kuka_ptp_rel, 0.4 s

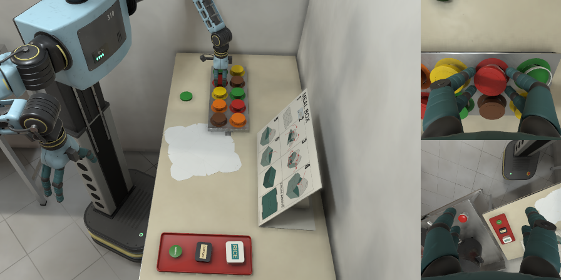R joints 85 114 -72 139 101 -97 -64, 269 -393 373, 0 0 -100, 0 100 0, 112, tips 19 -66 131, 19 66 131, -19 66 131, -19 -66 131. L joints 30 86 -79 99 75 -43 -47, 298 463 47, 0 0 -100, -39 92 0, 49, tips 19 32 131, 19 -33 131, -19 -34 131, -19 33 131. Torso joints 896. Base. Camera 814 -712 1134, -28 58 -76, 90 44 0

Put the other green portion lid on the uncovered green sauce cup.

R: PTP_REL {A1 -0.01, A2 0.01, A3 -0.03, A4 -0.05, A5 -0.02, A6 0.03, A7 -0.06}
L: PTP_REL {A1 -0.09, A2 1.20, A3 0.19, A4 0.49, A5 0.98, A6 0.10, A7 -1.03}
L: GRIP(64.3)
L: SET_thumb({thumb_x 0.0, thumb_y 2.3, thumb_z 0.1})
L: SET_index({index_x 0.0, index_y -2.0, index_z 0.0})
L: SET_middle({middle_x 0.0, middle_y -0.7, middle_z 0.0})
L: SET_ring({ring_x 0.0, ring_y 1.8, ring_z 0.0})
